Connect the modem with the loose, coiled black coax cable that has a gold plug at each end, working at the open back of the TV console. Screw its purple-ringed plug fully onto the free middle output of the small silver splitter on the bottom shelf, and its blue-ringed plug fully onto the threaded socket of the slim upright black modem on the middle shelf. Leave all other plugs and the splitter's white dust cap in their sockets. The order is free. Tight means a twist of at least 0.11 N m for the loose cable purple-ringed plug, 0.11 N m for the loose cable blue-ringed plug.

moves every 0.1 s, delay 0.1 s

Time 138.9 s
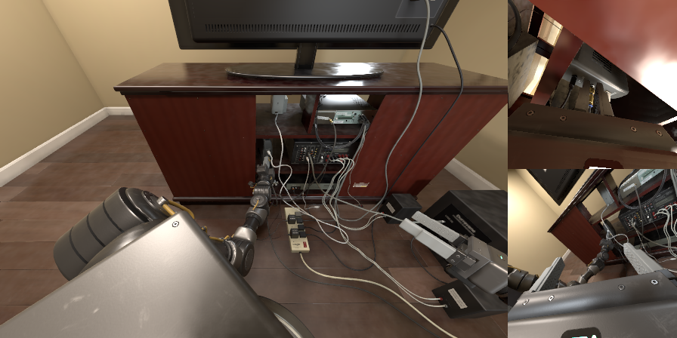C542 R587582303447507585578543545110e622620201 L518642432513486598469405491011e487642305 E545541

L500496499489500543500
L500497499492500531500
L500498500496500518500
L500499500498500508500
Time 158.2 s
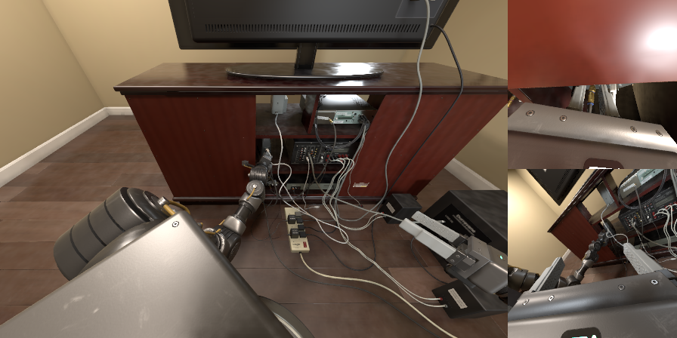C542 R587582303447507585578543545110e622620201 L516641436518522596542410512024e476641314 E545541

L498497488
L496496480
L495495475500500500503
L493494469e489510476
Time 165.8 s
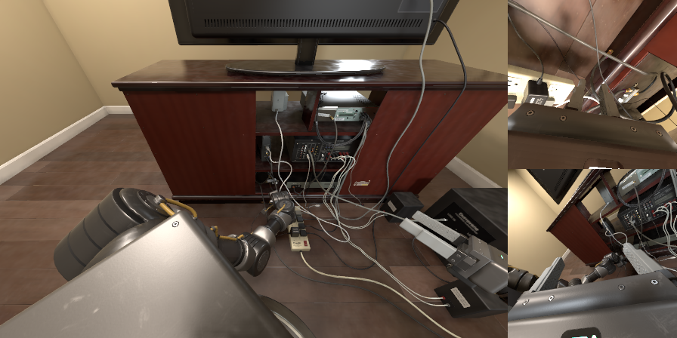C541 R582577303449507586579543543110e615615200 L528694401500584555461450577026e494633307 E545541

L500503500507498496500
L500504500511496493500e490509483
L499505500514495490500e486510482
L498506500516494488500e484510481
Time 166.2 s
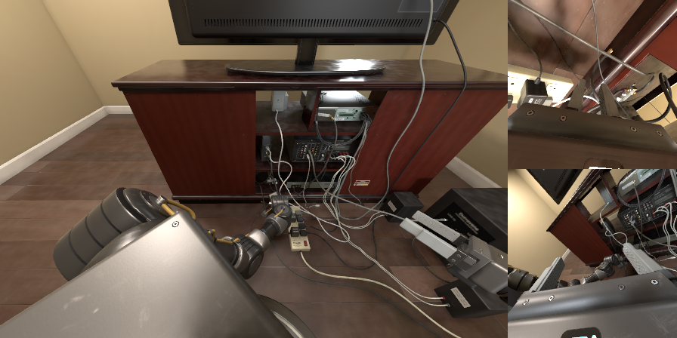C541 R582577303449507586579543543110e615615200 L528695401502581559458447574026e489635305 E545541

L499506500516495488500
L500505500514496490500
L500503499510497492500
L500501499506498495500
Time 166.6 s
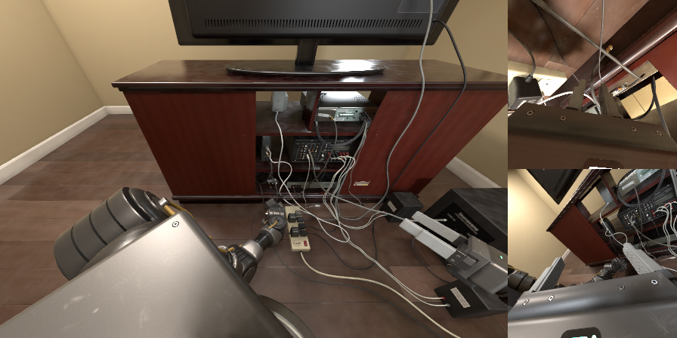C541 R582577303449507586579543543110e615615200 L527697401508565576444440557026e484639299 E545541

hold
hold
hold
R500501500
R500505500e500505500 L500499500e498506499
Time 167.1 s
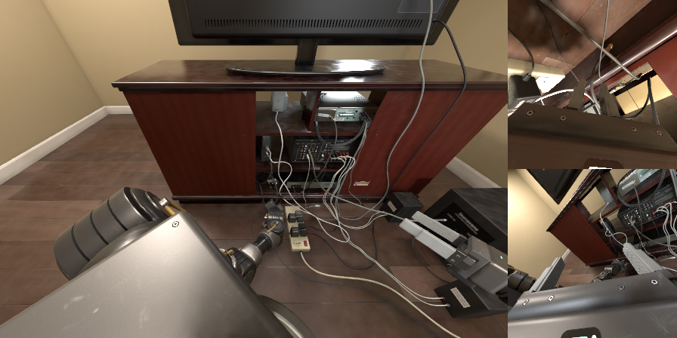C541 R582577303449507586579543543110e615615200 L527698401510560579440440553026e484639297 E545541

R500510500e500510500 Le497512497
R500514500e500514500 Le498516496
R500514500e500515500 Le499516496
R500513500e500513500 L500500500e499515496
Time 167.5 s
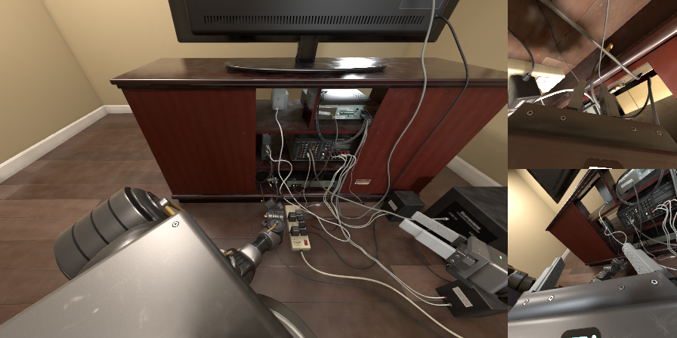C542 R584584300449507586579543544110e617622198 L529701399509560579440440553026e485647294 E545541

R500509500e500510500 L500501500e499511498
Le500505499
hold
hold
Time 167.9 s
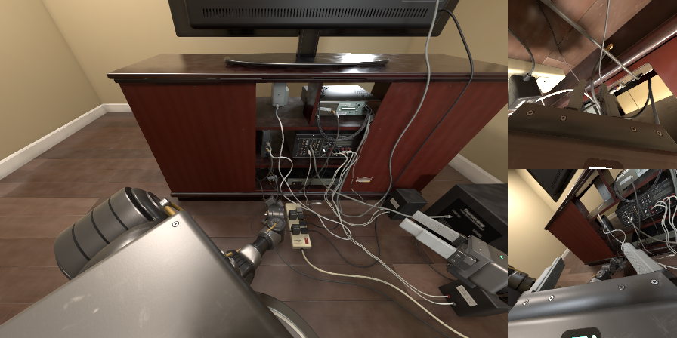C542 R586584301447507585578543545110e621622199 L529697398508560579439440552026e487647292 E545541

hold
L501504505
L501508511500500499496
L501510514
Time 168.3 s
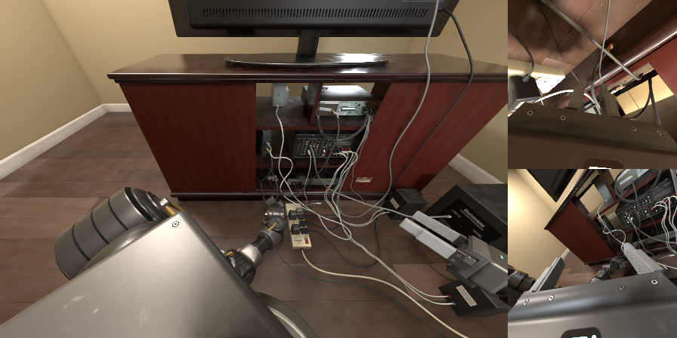C542 R586584301447507585578543545110e621622199 L530698399508560579439440552026e487646292 E545541

L502510514500500500493
L502508511
L501506508
L500503504
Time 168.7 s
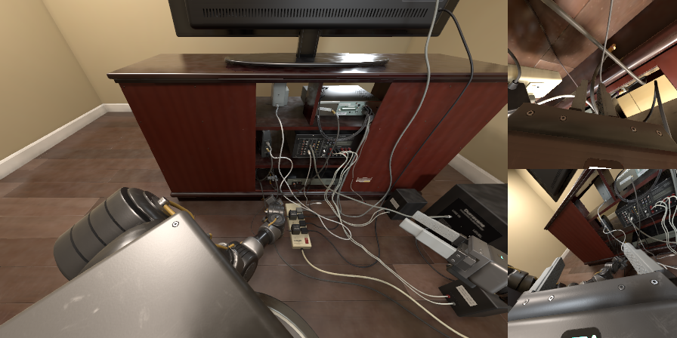C542 R586584301447507585578543545110e621622199 L530701404508560580439440552019e489644298 E545541

hold
hold
L500500500500500500481
hold
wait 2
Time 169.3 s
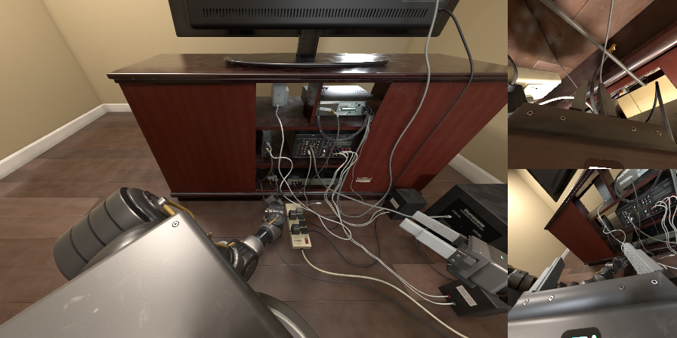C542 R586584301447507585578543545110e621622199 L530702405508560580439440552019e489644299 E545541

hold
hold
hold
hold
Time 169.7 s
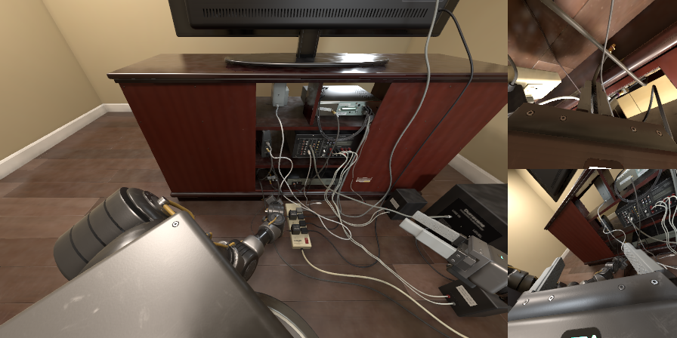C542 R586584301447507585578543545110e621622199 L530702405508560580439440552006e489644299 E545541

hold
hold
hold
R498511503500500499495 L503499496499502499500
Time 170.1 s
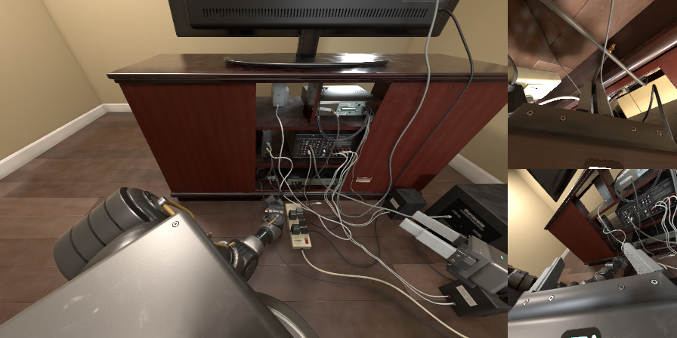C542 R586584301447507585578543545110e621622199 L530702405508560580439440552006e489644299 E545541

R497523506500501498482 L506498492497504499500
R494540512500502497500 L510496485494506500500
R492551517501502495470 L513494481493508500500
R489558520501502494500 L515492478492509500500
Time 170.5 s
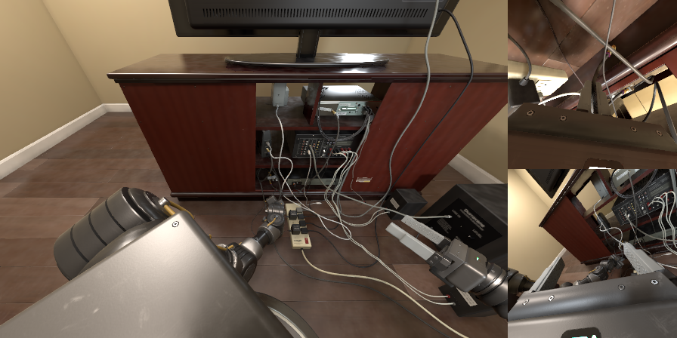C542 R585594304449508586580541544110e617626198 L533701401513564576442443558006e488645297 E545541

R489557521500502494461 L515491478492509500500
R488553522500502495500 L514488478492509500500e494503491
R487552523500503494478 L514486479492510499500
R486549523500503494500e470517509 L512485479491510499500
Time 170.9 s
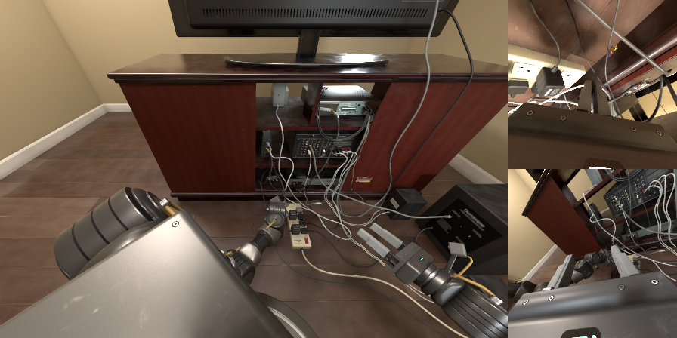C542 R581613311451511587583535543067e606635198 L538698393521571568448449569006e487646292 E545541

R485547524500503494488 L512483479491509500500
R484544526501502495500 L511481479492509500500
R482543527500502494488 L510479480492509500500
R481540528500502494500 L509477480492509500500
